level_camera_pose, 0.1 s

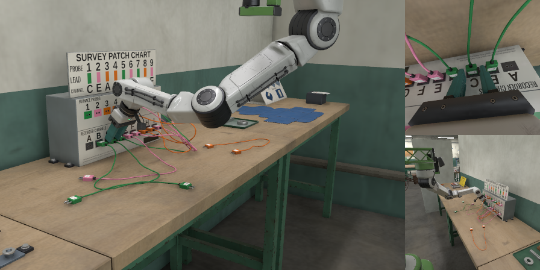R -316 364 1418, -49 82 29, -52 0 -86, 34. Base. Camera 449, 1 24 97, 100 -2 0
R421591605451582529448500414034 B500500500

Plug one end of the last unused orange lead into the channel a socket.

R424581603451582529450500413034
